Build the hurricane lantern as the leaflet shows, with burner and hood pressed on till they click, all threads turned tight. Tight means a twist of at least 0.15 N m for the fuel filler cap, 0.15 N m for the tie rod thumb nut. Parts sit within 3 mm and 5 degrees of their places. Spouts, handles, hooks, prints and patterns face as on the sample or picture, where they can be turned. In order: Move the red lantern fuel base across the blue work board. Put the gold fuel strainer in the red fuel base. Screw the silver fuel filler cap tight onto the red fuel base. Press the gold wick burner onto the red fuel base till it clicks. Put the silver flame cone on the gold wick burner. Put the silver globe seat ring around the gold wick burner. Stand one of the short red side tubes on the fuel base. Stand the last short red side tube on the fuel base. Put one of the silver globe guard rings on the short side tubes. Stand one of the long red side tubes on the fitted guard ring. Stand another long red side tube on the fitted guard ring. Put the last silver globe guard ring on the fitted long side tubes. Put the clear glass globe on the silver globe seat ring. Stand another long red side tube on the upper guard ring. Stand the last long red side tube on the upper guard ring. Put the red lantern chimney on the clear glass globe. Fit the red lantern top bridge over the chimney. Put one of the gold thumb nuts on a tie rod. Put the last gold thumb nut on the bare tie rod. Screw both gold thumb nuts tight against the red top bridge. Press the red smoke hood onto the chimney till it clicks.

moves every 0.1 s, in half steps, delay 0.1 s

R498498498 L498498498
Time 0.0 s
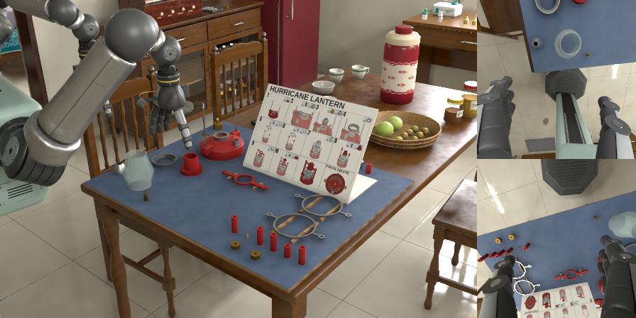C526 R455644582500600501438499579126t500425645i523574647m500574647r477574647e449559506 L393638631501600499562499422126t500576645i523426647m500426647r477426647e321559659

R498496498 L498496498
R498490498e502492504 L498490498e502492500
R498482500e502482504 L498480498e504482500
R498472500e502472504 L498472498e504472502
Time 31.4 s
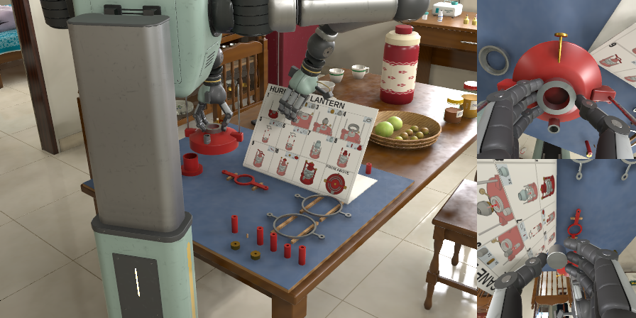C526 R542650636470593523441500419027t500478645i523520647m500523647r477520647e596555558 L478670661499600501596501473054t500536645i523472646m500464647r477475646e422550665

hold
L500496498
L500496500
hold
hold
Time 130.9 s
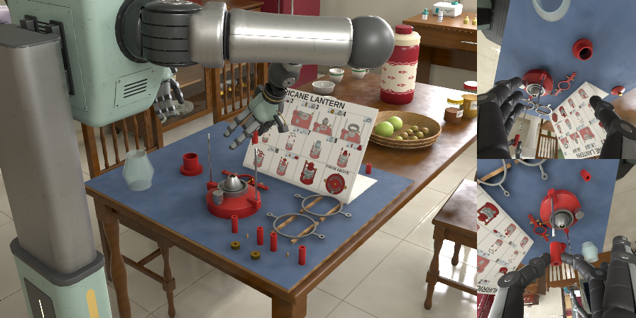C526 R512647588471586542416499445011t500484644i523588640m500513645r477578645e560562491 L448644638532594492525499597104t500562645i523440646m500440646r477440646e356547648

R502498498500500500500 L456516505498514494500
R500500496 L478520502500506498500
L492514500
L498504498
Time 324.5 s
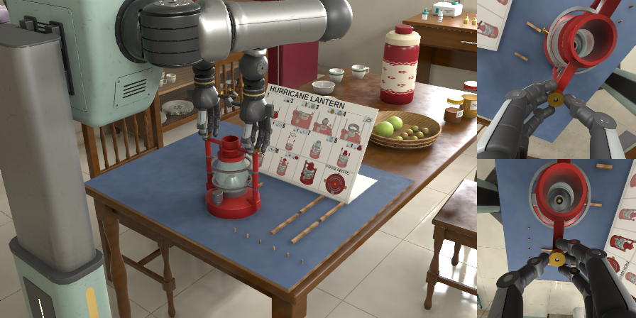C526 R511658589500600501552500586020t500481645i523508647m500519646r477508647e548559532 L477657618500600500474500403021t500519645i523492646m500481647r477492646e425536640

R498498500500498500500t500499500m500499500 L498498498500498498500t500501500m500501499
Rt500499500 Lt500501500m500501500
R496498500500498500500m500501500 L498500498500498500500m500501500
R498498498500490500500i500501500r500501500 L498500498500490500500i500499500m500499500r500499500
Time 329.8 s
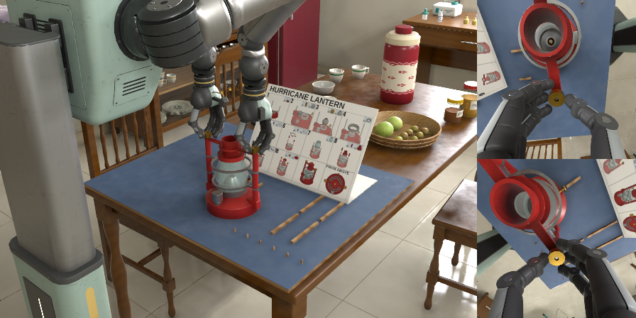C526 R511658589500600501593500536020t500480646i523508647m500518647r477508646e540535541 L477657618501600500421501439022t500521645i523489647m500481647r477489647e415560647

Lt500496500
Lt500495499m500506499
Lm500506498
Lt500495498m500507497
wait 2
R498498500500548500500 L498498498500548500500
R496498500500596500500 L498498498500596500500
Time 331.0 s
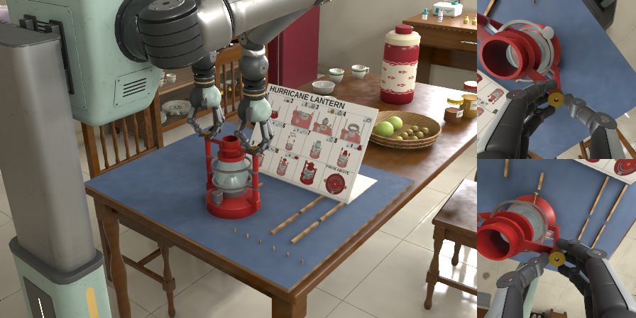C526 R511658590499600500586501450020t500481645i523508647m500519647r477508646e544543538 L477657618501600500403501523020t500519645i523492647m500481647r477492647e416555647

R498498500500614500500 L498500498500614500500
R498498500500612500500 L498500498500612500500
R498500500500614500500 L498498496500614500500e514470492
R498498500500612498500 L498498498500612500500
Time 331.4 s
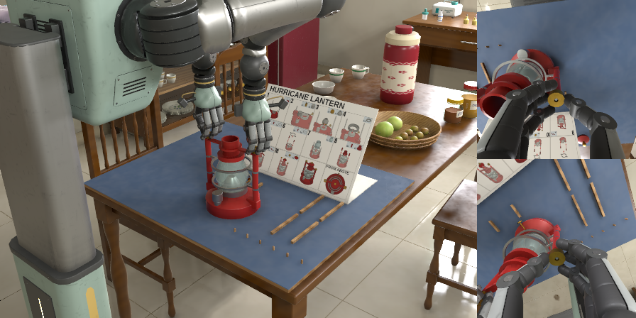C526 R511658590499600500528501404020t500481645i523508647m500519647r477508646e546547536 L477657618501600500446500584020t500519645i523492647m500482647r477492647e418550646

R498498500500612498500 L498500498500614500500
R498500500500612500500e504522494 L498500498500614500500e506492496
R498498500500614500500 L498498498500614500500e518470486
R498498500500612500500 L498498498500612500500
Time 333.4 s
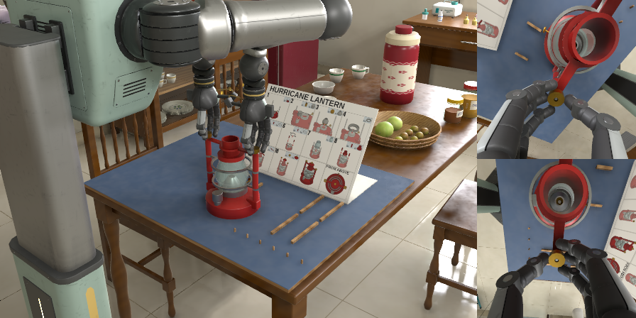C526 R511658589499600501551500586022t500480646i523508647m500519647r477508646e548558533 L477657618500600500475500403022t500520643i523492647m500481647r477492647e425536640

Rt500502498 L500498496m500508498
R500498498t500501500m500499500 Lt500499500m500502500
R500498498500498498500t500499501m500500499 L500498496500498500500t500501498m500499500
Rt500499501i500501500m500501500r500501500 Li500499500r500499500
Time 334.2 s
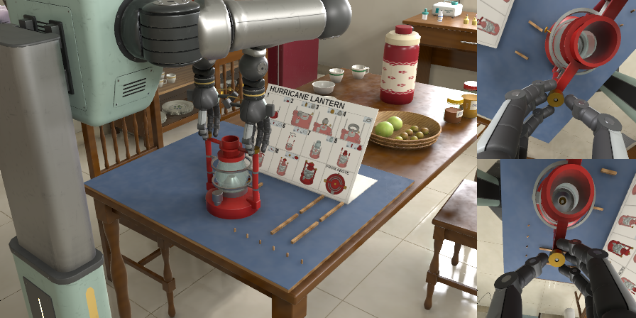C526 R511658589500600501528500596026t500478645i523510647m500521647r477510646e548556533 L477657618500600500485500401026t500522643i523491647m500478647r477490647e425537641

R500498498500386500500t500492500i500515500m500509500r500515500 L498496502502454500500t500512502i500486500m500492500r500485500
R500498498500384500500t500491500i500516500m500509500r500516500e496474508 L498498500502454500500i500484500m500495500r500484500
R500498498500384500500t500495499m500505499 L498500498500454500500t500506501
R500498498500386500500m500501499e492472512 L500498498500454498500t500502501
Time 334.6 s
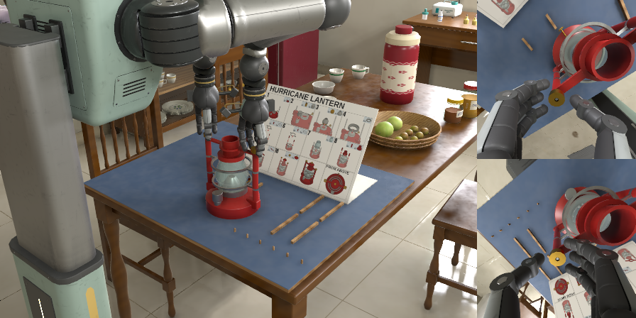C526 R511658589500600501454499589040t500471645i523523647m500529647r477522646e547552534 L477657618500600501516501401042t500531644i523478647m500472647r477478647e424538641

R500500500500384500500t500501500m500499500 L498498500500454500500t500500501
R498498500500386500500m500498500 L498498500500456500500t500498500
R498498500500384500500e488474514 L498500498500454500500
R498498500500386500500 L500498498500454500500t500497500
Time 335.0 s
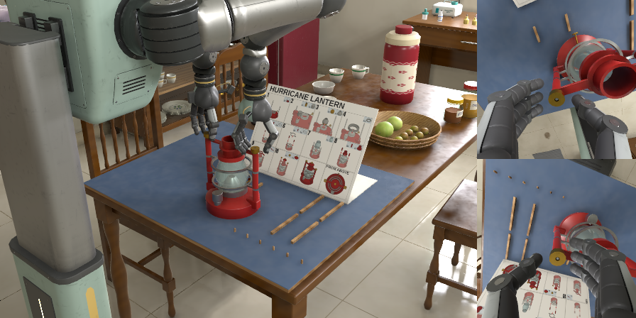C526 R511658589500600500402500521043t500469645i523529647m500530647r477528646e545546536 L477657618500600500549500413044t500533645i523472647m500471647r477472647e422541643

R500498498500386500500 L498498498500454500500
R500498498500384500500e486472514 L498498500500454500500
R498498498500382500500 L498498498500454500500
R496498500500384500500e492488508 L498498498500454500500
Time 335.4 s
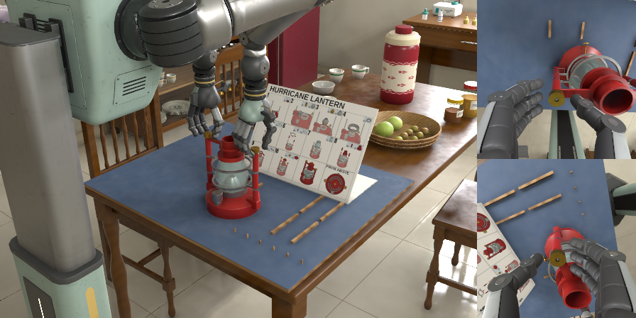C526 R511658589500600501428500430041t500470645i523529647m500529646r477528646e542538540 L477657618500600500579500439041t500530645i523472647m500471647r477472647e421544644

R496498500500386500500 L498500498502456500500
R498498498500384500500e502508500 L500500500502456500500
R498498498500386500500 L500498498500454500500
R498500496500384500500e500506502 L500498498500454500500
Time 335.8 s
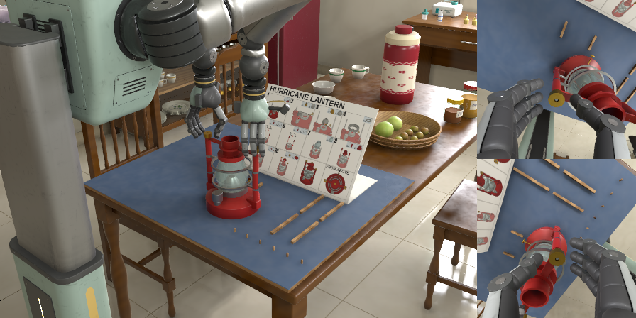C526 R511657590500600500508500400041t500470645i523529647m500529646r477528646e541538540 L477657619500600501595500470041t500530645i523472647m500471647r477472647e420547645

R496498498500384500500e500502500 L498498498500454500500
R496500494500386502500e502506498 L498498502500454498500
R494498494500386500500e506514496 L500498504500456500500
R494498492500386500500 L500498506500456500500
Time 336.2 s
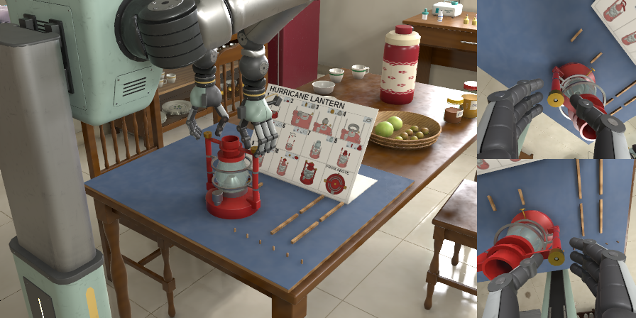C526 R511658589499600500575501434041t500470645i523529647m500529646r477528646e542538540 L477657619501600500600499501041t500530645i523472647m500471647r477472647e419549646

R498498490500386500500e504504496 L500500506500454500500
R502498488500384500500e504500494 L496500508500454500500
R504502488500394500500e498490500 L496500506500458500500
R502500494500434500500e494486504 L496500502500474500500
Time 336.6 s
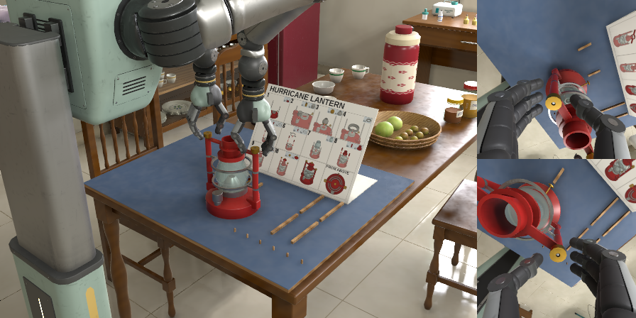C526 R510658587500600500599500515041t500470645i523529647m500529646r477528646e543539539 L477657621501600500594500535041t500530645i523472647m500471647r477472647e417551646

R500498496500478500500
R498498498
hold
hold
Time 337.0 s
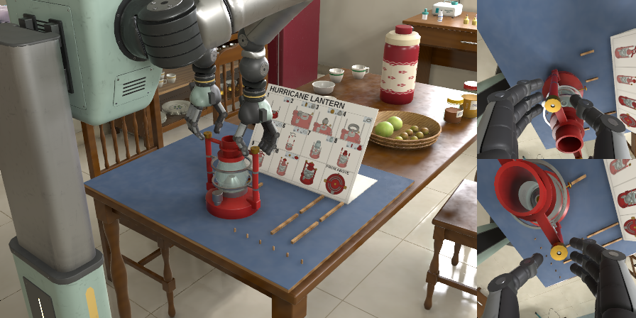C526 R511658587500600500590500544041t500470645i523529647m500529646r477528646e542537539 L477657621501600500589500545041t500530645i523472647m500471647r477472647e416552647

R498498500
R496498500502498500500 L498498496
hold
R498498498500500500500
hold
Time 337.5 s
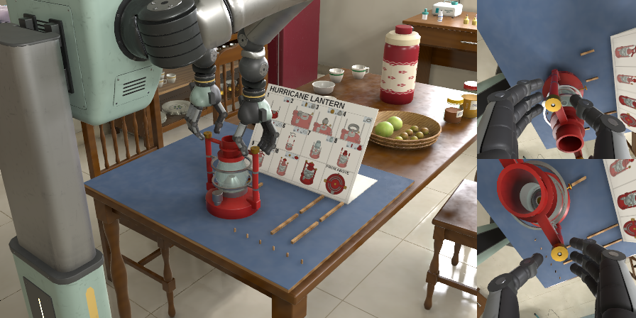C526 R511658587500600501590500544041t500470645i523529647m500529646r477528646e542537539 L477657621500600500589500545041t500530645i523472647m500471647r477472647e417552647

hold
Rt500510500i500491500m500491500r500491500
Rt500520500i500488502m500488502r500488502
Rt500519500i500488502m500488502r500488502
Ri500486500m500487500r500486500
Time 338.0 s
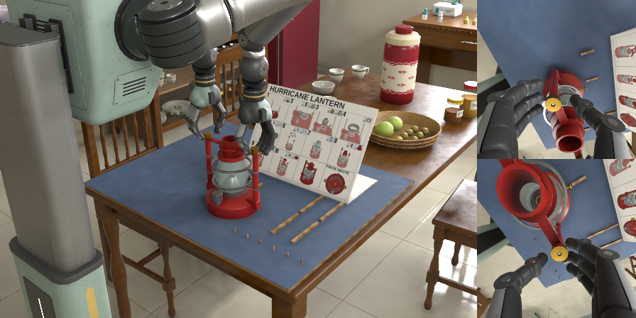C526 R511658587500600501590500544023t500481646i523521648m500522648r477521648e542537539 L477657621500600500589500545041t500530645i523472647m500471647r477472647e417552647

Ri500489498m500485498
Rt500509498i500486496m500483497
Rt500513496i500486496r500497499
Rt500518493
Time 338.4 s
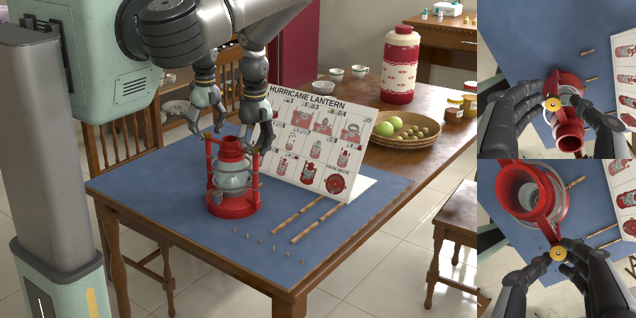C526 R511658587500600501590500544015t500485647i523514649m500518650r477509647e542536539 L477657621500600500589500545041t500530645i523472647m500471647r477472647e417552647

Rt500522490i499489496m501486496
Rt500525488i499488496m501486496
Rt500527485i499488496m501485496
hold
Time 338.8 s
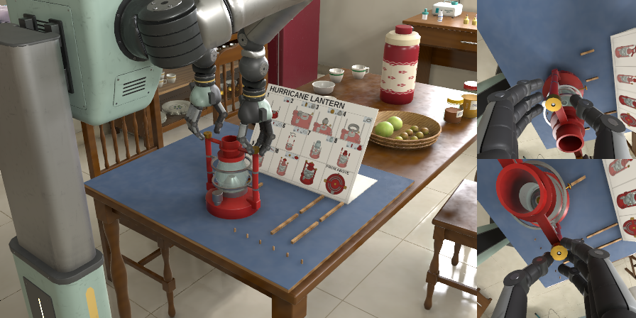C526 R511657587500600501590500544014t500488646i523516650m500520651r477508647e542536539 L477657621500600500589500545041t500530645i523472647m500471647r477472647e417552647

Lt500490500i500509500m500509500r500509500
Lt500480500i500512501m500513501r500512501
Lt500481500i500512501m500513501r500512501
Li500514500m500514500r500513500
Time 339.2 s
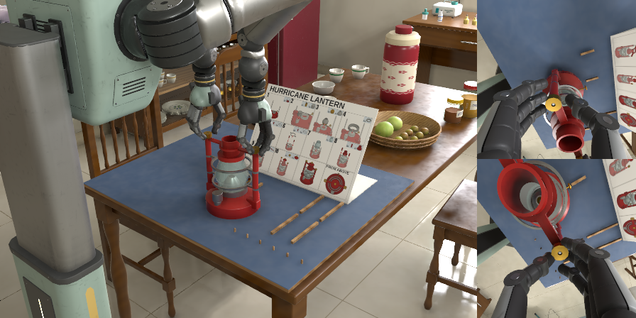C526 R510658587500600501590499544014t500489646i523516650m500520651r477508647e542536539 L477657621500600500589500545022t500519645i523480647m500479648r477480647e417552647

Lm500515498r500511499
Lt500491498i500507499m500517496r500516497
R500500500 Lt500486496r500517495
Lt500481494m500516496r500516496
Lt500477491r501514496
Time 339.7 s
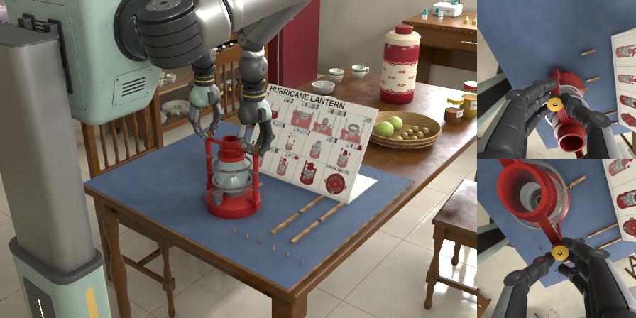C526 R510658587500600501590499544014t500489646i523516650m500521651r477508647e542537539 L476657620500600500589500545014t500515647i523491647m500483650r477486649e416552647

Lt500474488r501515495
Lt500472485
hold
hold
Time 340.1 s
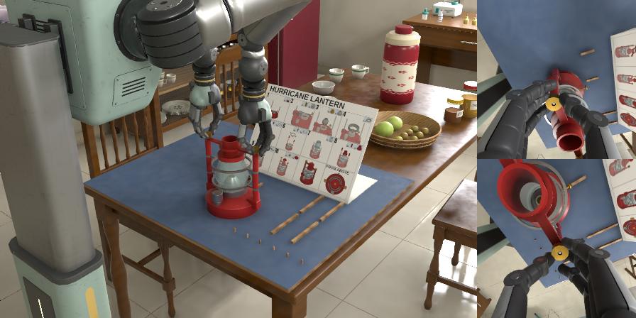C526 R510658587500600501590499544014t500489646i523516650m500520651r477508647e542537539 L477656621500600500589500545013t500512647i523492647m500481651r477485650e417552647

R496500502500538502500 L502502498502536498500
R494500502500576502500 L506502496502574498500
R492500502500588502500 L506502494500588500500e522478488
R494500504498590500500t500501500 L506502494500592500500
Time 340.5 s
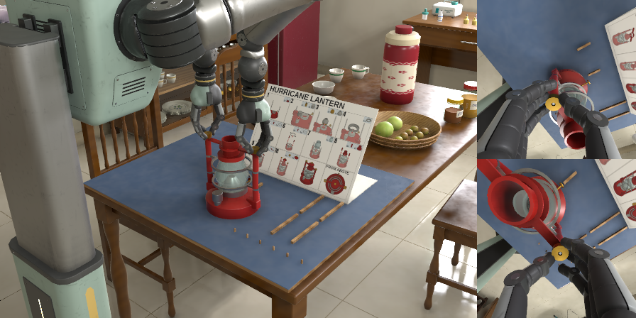C526 R510658587500600501598500518014t500490645i523515650m500521652r477508647e543539538 L478657621500600500598500520013t500512647i523492647m500481651r477484650e418551646

R494500504498590500500t500501499 L504502492500592498500
R494500504500590502500t500503499 L504502492500588498500
R492500504500578502500t500508497i499493498 L502502492500578498500
R492500504500564502500t500513495i499495499 L500502492500566498500
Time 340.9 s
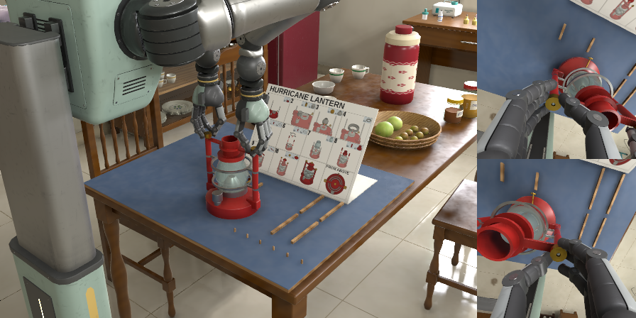C526 R509658588500600501588501452016t500485647i523511648m500519651r477508647e544544537 L479657620500600500589500454013t500511646i523492647m500480651r477484650e422546644

R492500506500562500500t500517493i499496499 L498502492500562498500
R494500506500560500500e500512502 L498502492500560498500
R494500506500560500500 L498502492498560498500e512484490
R496498506500560500500t500504498 L498502492498560498500e512484490
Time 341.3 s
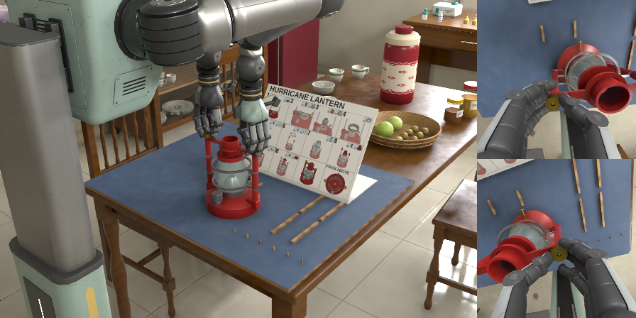C526 R509658589500600501556501417016t500487646i523512649m500521652r477508647e545547537 L479657619500600501557501418013t500511646i523492647m500480651r477484650e424543642

R498500506502560502500t500506497 L498502492500558498500
R498500506502562502500t500509496 L496502492500560498500
R498500506500560500500t500513495 L496502492498560500500
R498498506500560500500t500516493i500497499 L496502492498560500500
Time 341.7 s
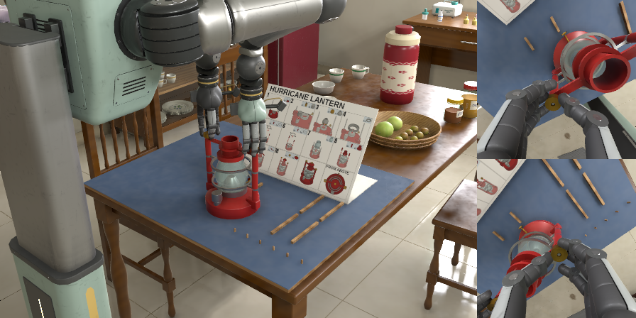C526 R509658590499600501514501401017t500486646i523511649m500521652r477508647e545550537 L479657617500600501516501401013t500511646i523492647m500480651r477484650e426538640

R500498506502560500500t500519492m500482495 L494502494498560498500t500498498
R500500506502556500500 L494502494498556498500t500498497
R498498502500536500500 L496500494498534500500t500496496
L496500492t500490494m499516495r501514495
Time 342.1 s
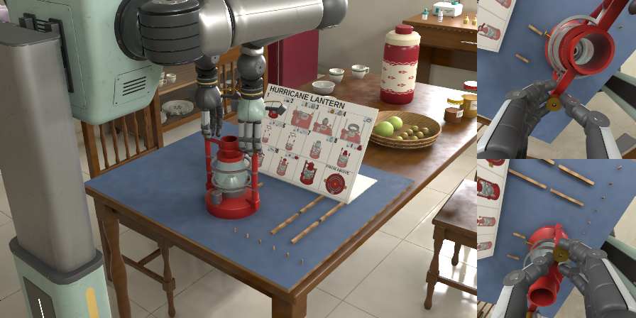C526 R510658591500600500471500404018t500489646i523511649m500525652r477508647e546553536 L479657617501600502472502404014t500514647i523492647m500483651r477486650e427535639

Lt500484492m499514496r501512496
L498500492498502498500t500479490m498513496r502512496
hold
R496500500 L498500494498500500500
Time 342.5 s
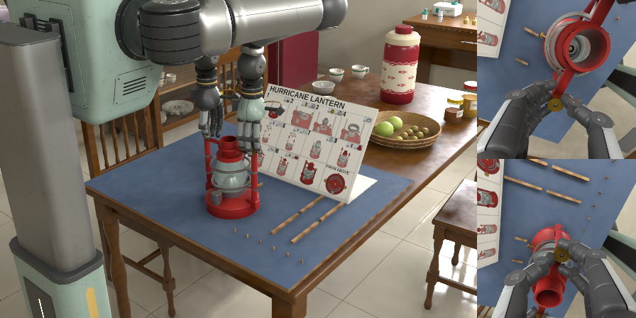C526 R510657591500600500465500406018t500490645i523510649m500526653r477508647e546554536 L479657617500600501467501406013t500515645i523492647m500484651r477487650e428535639

hold
hold
Rt500500499m500483496 Lt500497500m500511497r500510497
R494498498502498500500t500499500i500499500m500494499 L498500494498498498500t500499500m500504499r500504499
Ri500501500m500501500 L498500494498496498500t500500499m500499500r500499500
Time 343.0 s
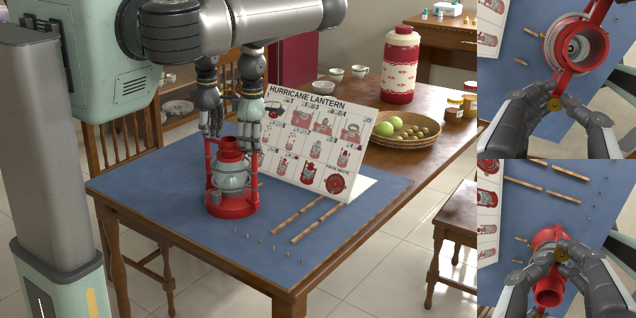C526 R510658591500600500465500406019t500489646i523509648m500526653r477508647e546554536 L479657617500600501467502406014t500515646i523492647m500483651r477487650e428535639

R496500500502498500500i500502500r500501500 Lt500499499i500499500
R496500500502496500500t500501500i500503500m500501500r500502500 L498500496498498500500t500500499i500498500m500499500
R494498498500490500500t500500499m500501500 L498500498498490500500t500501500r500500499
R492498496500458500500t500497499i500505500m500502499r500504500 L500498500498456500500t500503500i500496500m500498499r500498499
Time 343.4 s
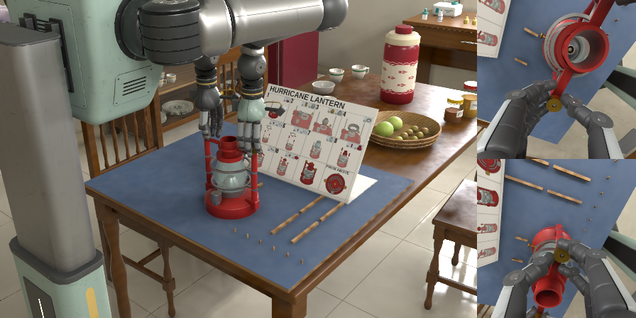C526 R510658591500600501467501406022t500488646i523510648m500528653r477509647e546554536 L479657617501600501468501405017t500515645i523491647m500480651r477483650e427535639

R490498492500420500500t500493499i500509499m500500497r500507500e494478508 L500496502500420500500t500507500i500492500m500496498r500495498
R490496488500402500500t500489499i500512498m500497496r500509500e494470508 L500498506500404500500t500509500i500490500m500494496r500493497
R490496486500398500500t500489500i500514498m500497496r500511500 L498498508500398498500t500511500i500489500m500494497r500492496
R496498488500398500500t500489500i500510499m500500497r500511500 L498498508500396498500t500512500i500488500m500494498r500492498
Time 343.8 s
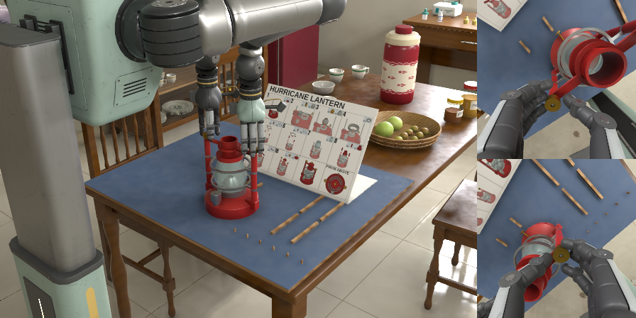C526 R508657590500600501517501402027t500483645i523518647m500527650r477515647e545550537 L479657617500600500519500402025t500520645i523484647m500477649r477479648e425539641

R500500488500396500500t500490500i500507500m500504498r500511500 L496500506500396500500i500491500m500495499
R502498490500396500500m500503499r500507500 L496498508500396500500t500505499m500497499e490522508
R504498490500396500500t500496500 L496498508500396500500t500501500r500500501
R504500490500396500500r500501500 L494498504500398500500t500499500
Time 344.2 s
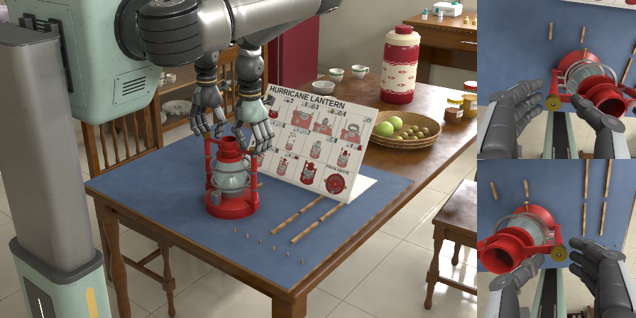C526 R508657588500600501582500443039t500471645i523528646m500528647r477528647e544545538 L479657619501600500583499445042t500531645i523473647m500471647r477471646e421545644

R504500492500398500500e492476506 L490500504500398500500t500499500
R506498494500396500500e488474510 L488500502500396500500
R508498496500404500500 L490500500500404500500r500500499
R504500496500442500500 L494500500500442500500
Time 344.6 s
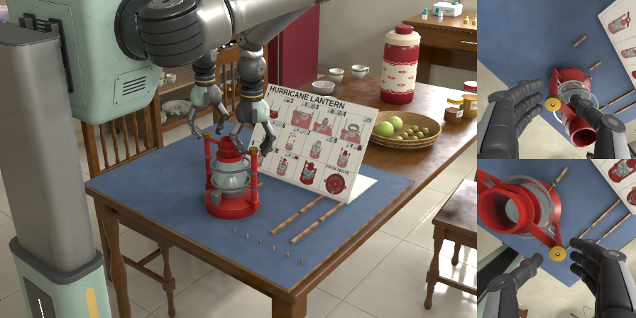C526 R510658587500600501598500519041t500470645i523528646m500529647r477529647e543539538 L477657620501600500598499521042t500531645i523472647m500471646r477472647e417550646

R500500498500480500500 L498500498500480500500
hold
R500498498
Rt500508500i500491500m500491500r500491500
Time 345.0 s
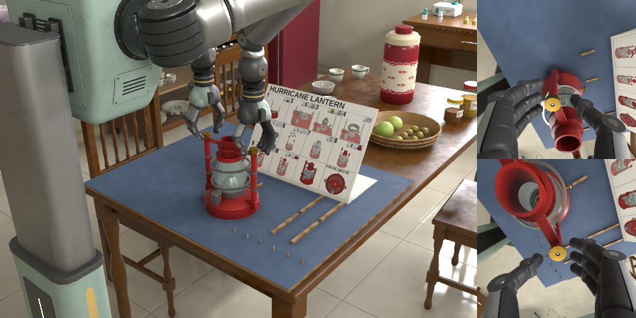C526 R510658587500600501590500544041t500470645i523528646m500529647r477529647e542537539 L476657621501600500589499546042t500531645i523472647m500471646r477472646e416552647

Rt500520500i500489502m500488501r500488501
Ri500488502m500487501r500488501
Rt500514500i500487500m500486500r500486500
Rt500509500i500489499m500485498r500489499
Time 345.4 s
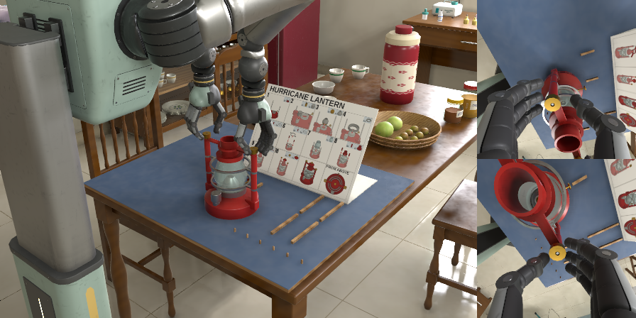C526 R510658586500600501590500544019t500483645i523519648m500519648r477519648e542537539 L476657621501600500589499546042t500531645i523472647m500471646r477472646e416552647

Rt500514498i500490498m500483497
Rt500519495i500485495m500483495
Rt500523491i500486495m500484495
Rt500526488
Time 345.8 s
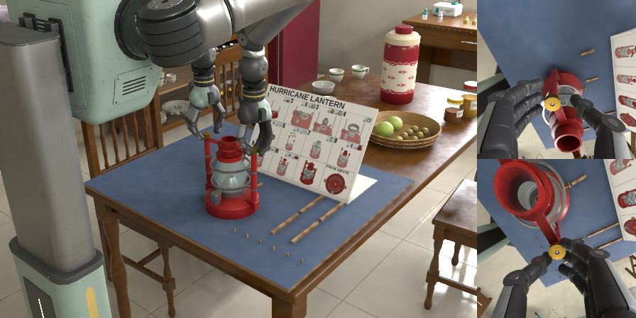C526 R510657586500600501590500544013t500486648i523514649m500516650r477508647e542537539 L476657620501600500589499546042t500531645i523472647m500471646r477472646e416552647

Rt500528484
Rt500529481
hold
hold
Rt500500499
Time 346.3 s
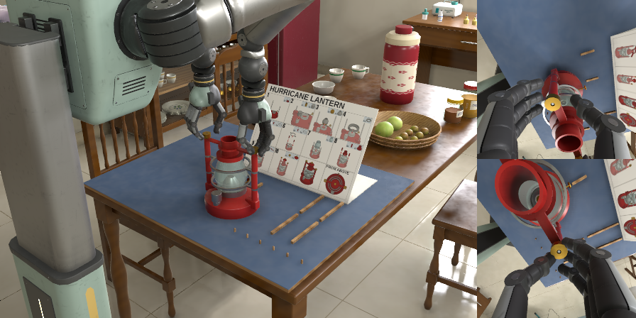C526 R510658586500600501590500544009t500491645i523517649m500517650r477508647e542537539 L476657620501600500589499546042t500531645i523472647m500471646r477472646e416552647

Lt500491500i500509500m500509500r500509500
Lt500479500i500512501m500512502r500511502
Rt500507498i499488496m501487496 Li500513501m500512502r500512502
Rt500514496i499490496m501490496 Li500514500m500513501r500513500
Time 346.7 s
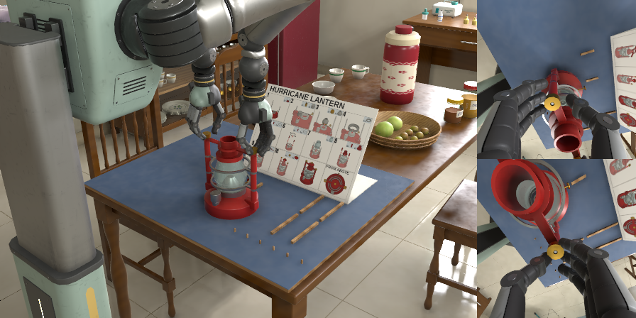C526 R511658586500600501590500544011t500484646i523512648m500513649r477508647e542537539 L477657620501600500589499546025t500520646i523480648m500477648r477479648e416552647

Rt500519494i498490497m502490497 Li500510499m500515499r500511499
Lt500492498m500517497r500515496
Lt500487496r500518494
Rt500507497 Lt500482494m500514496r500516495
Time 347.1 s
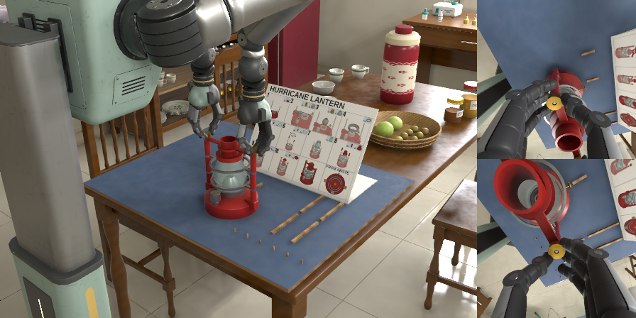C526 R510657586500600501590500544010t500487647i523514649m500514650r477508647e542537539 L476657620501600500589499546016t500515647i523491647m500482650r477487648e416552647

Rt500510495 Lt500477491r501513496
Rt500514493 Lt500473488r501512496
Rt500518491 Lt500471484r501513495
Rt500522489
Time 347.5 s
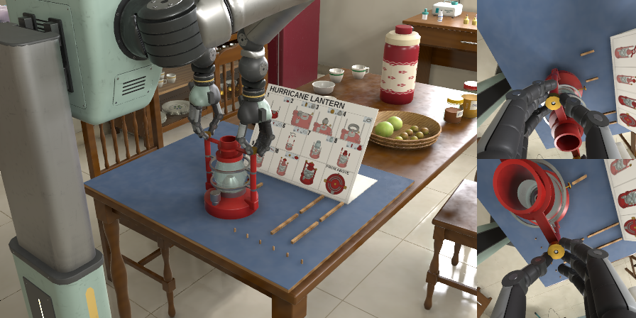C526 R510657586500600501590500544010t500486646i523513649m500514650r477508647e542537539 L477657621501600500589499546015t500512647i523491647m500479651r477486649e416552647

Rt500525487i500488496
R496500502500508500500 L498500496500506500500
R492500502500538500500 L498502494500538500500
R490500502500572500500 L500502492500572500500
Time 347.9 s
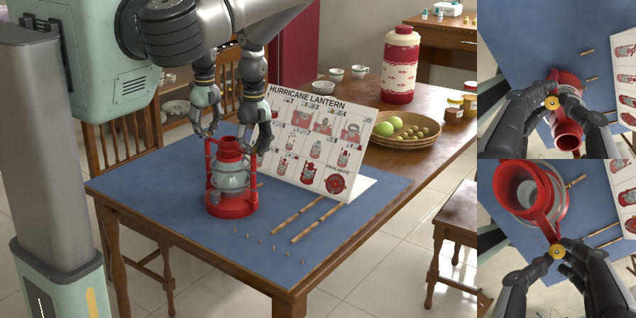C526 R510658586500600501592500539010t500488645i523515649m500515650r477508647e542537539 L477657621501600500591499541015t500511646i523491647m500478651r477486649e416552647

R488500504500588502500t500504499 L502502492500588500500t500498499e516478492
R490500506500590502500t500505500i500484495e504522500 L502502492500590500500t500497498e520476488
R490498506500592500500t500507499 L504500490500592498500t500495497
R492500510500590500500t500511497 L506500488500590498500t500490494m500515496r501511496
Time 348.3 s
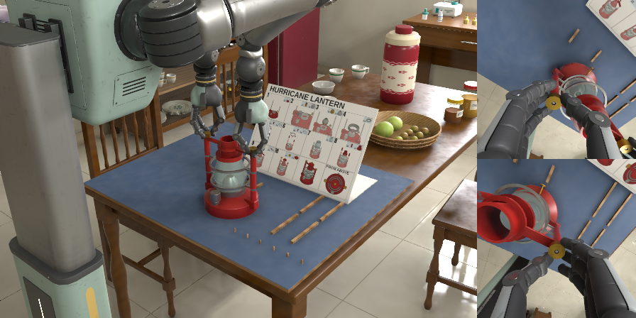C526 R508657586500600501597500477011t500486647i523515650m500514650r477508647e544541538 L477657620500600500598500478017t500515647i523491647m500480651r477489648e419548645

R492500508500580502500t500517494i500488496 L504502488500578498500t500485492m500514496r501509497
R494500506500570502500t500521490i500492497m500484495 L504500488500568500500t500481490r501508497
R496500504500562500500 L502500488498562500500
R496498506502560500500t500508496m500483495 L500500488498562498500
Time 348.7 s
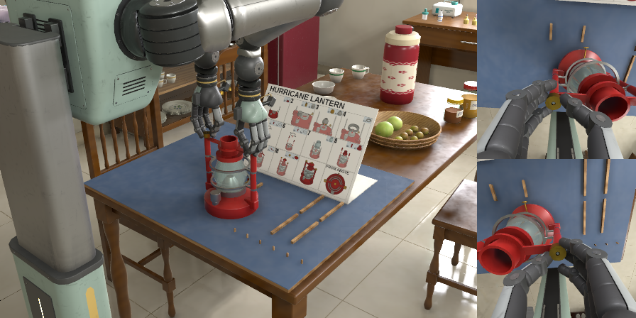C526 R507658588499600500565501424012t500487646i523514650m500517651r477508647e545547537 L478657619500600501567501426017t500513645i523491647m500479651r477488649e423543643

R500498508502562500500t500510494i501487496m500486496 L500500490498562498500
R500498508500564500500t500513492i501486495 L500500490498562500500e512480490
R498498506500562500500t500517490i501490496m500484495e498510504 L500500490500562500500
R500498506500560500500t500520489i501492497 L500500490500562498500t500496501r500507497
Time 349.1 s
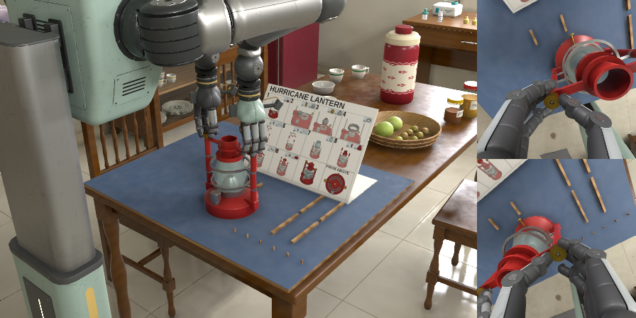C526 R507658589500600501525501403016t500486645i523510649m500520652r477508647e545550537 L478657618500600501527501404017t500511644i523491647m500476651r477490648e425539641

R500498506500560500500t500523488i501494497m500481494 L498500490498560498500t500496503m500519495r500506498
R500496504502562500500 L496500490498562500500t500495503r500504499
R500498502502560500500t500504501m500477493 L496500490498562500500t500493501r500501500
R498498502502556500500t500504503i501495498m500474493 L496500488498556500500t500490498m501520495r500499501
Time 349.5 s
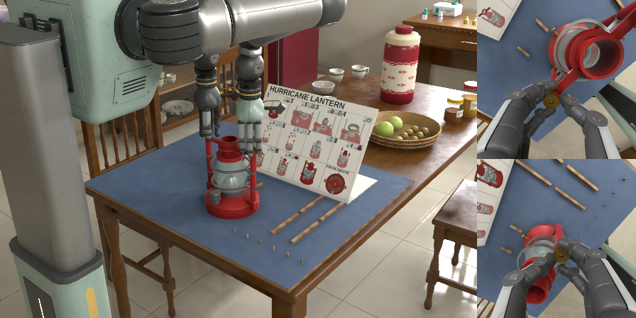C526 R508658590500600500480500402018t500490644i523508648m500526653r477508647e546553537 L478657617500600501482501402019t500512648i523491647m500475652r477494647e427536639

R498498502502536500500i501498499m499473492 L498498490498536500500t500488494m501520495r500496501
Rt500506501i501503501m499474492
Rt500508498i501505502m499475493 L500500492498504498500
Rt500510494i501506502m498475492
